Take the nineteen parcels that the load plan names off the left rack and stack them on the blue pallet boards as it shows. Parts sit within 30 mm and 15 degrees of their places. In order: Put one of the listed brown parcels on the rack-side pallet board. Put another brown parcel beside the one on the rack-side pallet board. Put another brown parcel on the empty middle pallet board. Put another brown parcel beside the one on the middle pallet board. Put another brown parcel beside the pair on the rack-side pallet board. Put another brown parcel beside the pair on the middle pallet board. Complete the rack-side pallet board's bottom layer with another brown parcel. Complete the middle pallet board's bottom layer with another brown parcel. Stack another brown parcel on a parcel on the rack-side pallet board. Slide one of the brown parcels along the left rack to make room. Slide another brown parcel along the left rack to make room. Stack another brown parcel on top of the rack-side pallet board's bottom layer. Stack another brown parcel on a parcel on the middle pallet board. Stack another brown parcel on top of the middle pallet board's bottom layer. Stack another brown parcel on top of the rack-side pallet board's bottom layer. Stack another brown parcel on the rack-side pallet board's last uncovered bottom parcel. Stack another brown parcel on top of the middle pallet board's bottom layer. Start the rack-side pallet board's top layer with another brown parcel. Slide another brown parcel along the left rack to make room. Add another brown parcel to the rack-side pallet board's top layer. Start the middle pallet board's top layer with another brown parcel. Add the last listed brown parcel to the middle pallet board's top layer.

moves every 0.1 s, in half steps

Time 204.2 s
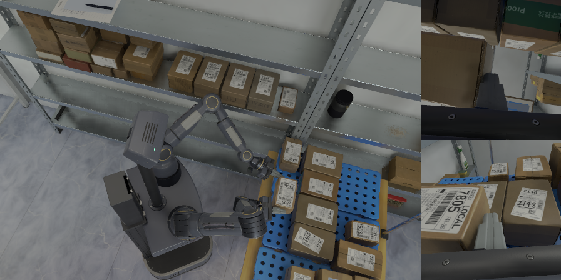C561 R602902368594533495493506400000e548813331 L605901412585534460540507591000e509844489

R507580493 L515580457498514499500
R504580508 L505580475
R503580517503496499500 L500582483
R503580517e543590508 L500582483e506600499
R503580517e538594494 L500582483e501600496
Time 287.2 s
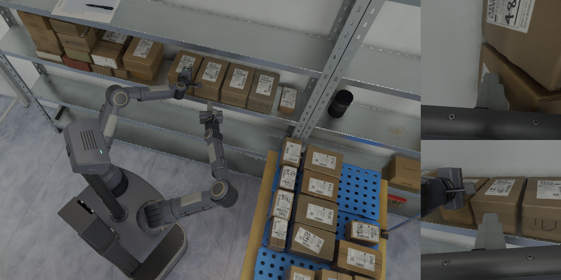C561 R508849495492519598600504508000e522818362 L484861561525530592492595470000e402815477

L494514498
L478516504499500502500
L457516509
L438516516
L440514517
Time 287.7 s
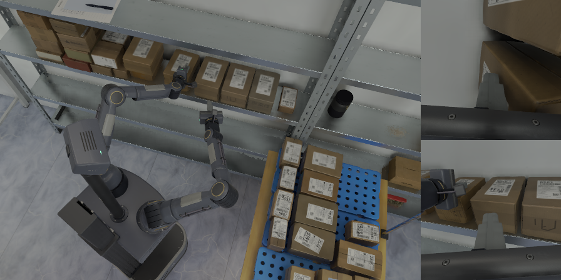C561 R508849495492519598600504508000e522819362 L477861563526529592492596472000e397813477

L463498508
L482482505
L493480503
L497484498
hold
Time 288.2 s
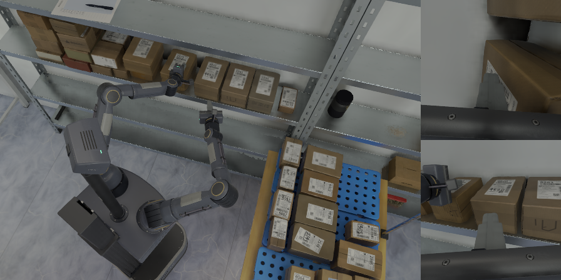C561 R508849495492519598600504508000e522818362 L473858564525531592492595470000e394811476

hold
R500504507 L484496489505506511500
R503510517497502501500 L467494477510512524500
R505518528497504501500 L446492465516520540500
R508522534496506499500 L433492456520526552500
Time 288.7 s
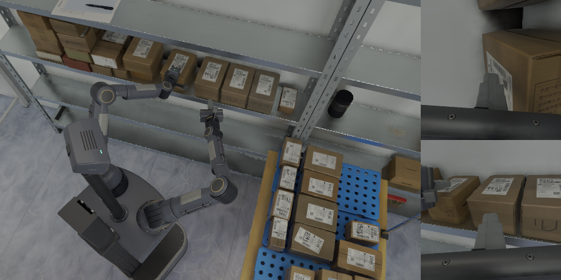C561 R509851500493520598600505506000e522819366 L466857558529529591470593480000e388806473

R512526540494506501500 L426492452522528556500
R511524541494506501500 L426494449522530556500
R506526541494506501500 L429496451522528556500
R498526542496506499500 L432498458522528556500
R469526552494506501500 L440510474520526555500
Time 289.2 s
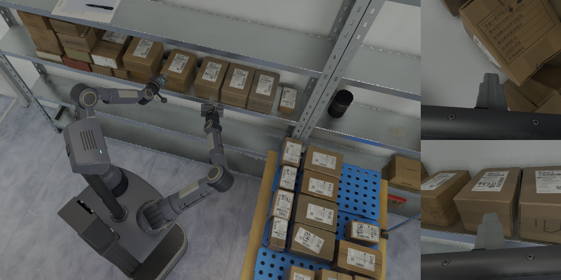C561 R510858511498525597600505500000e518819378 L448856547538527588426567511000e373795462

R438526562494508501500 L450522492520526552500
R415526568493508503500 L458532505518526548500
R409526569492508502500 L459534511518524548500
R406526566493508500500 L462534510518524548500
R406526566493508500500e376482592 L463532511519524547500
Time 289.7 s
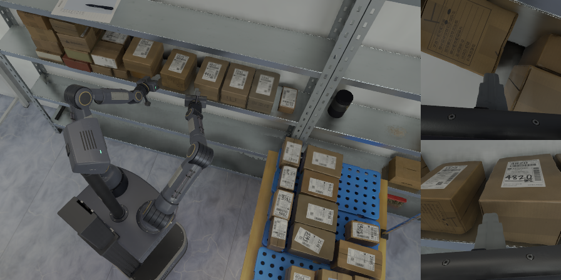C561 R491865527503531595600507495000e498812401 L439864548544531584411530535000e368794460

R421520555494508501500e389492574 L468528507514520539500
R442512538497506501500 L478522504511514530500
R470506518 L490510500
L499500497502502504500
hold
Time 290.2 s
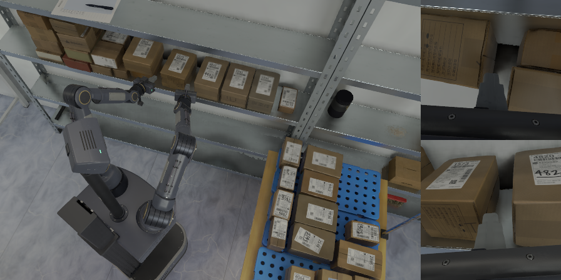C561 R479868537507533594599507490000e481811412 L434869550546533582412507547000e366795461

R501500496
L499498497500500500500
hold
L499498497
R503500495
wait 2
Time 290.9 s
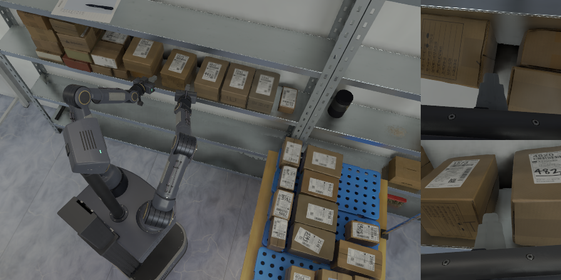C561 R479869536507533594599507490000e481812412 L434869550546534582412507547000e366795461

hold
R498498499509500497500 L501498498
R499498502519502494500 L500498500
R499500502527502492500 L502498501500502500500
R499498502534502489500 L502498504
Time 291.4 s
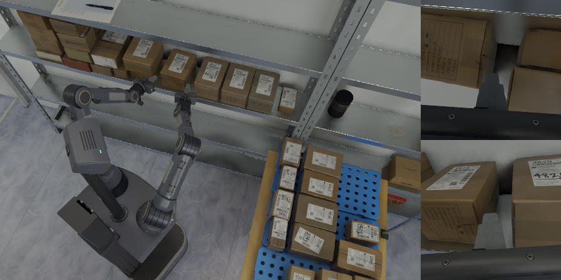C561 R479869537509523597599504490000e487816413 L434869550547534582412507547000e366795461

R497496501537502489500 L502498504
R498496503537500489500 L503498507502502501500
R502496518527500492500e510550528 L506496519
R509498533518500495500e497544529 L512496535
R508496542 L517498538
